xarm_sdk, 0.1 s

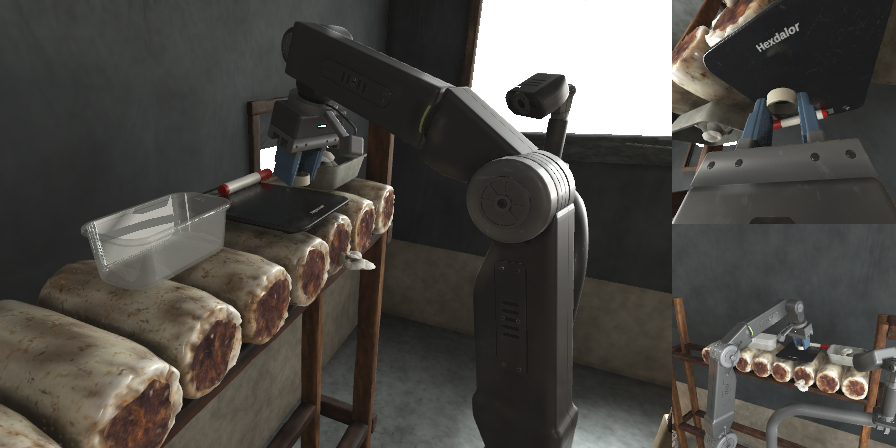R 370 -172 173, 31 -10 -95, 29 96 0, 33. Camera 33 425 342, 38 -86 -35, -91 -42 3
arm.set_servo_cartesian([370.3, -171.6, 172.7, -179.8, 18.9, 163.4])
arm.set_gripper_position(294)

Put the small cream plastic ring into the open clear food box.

arm.set_servo_cartesian([376.9, -127.3, 193.7, -179.8, 18.9, 164.4])
arm.set_gripper_position(272)
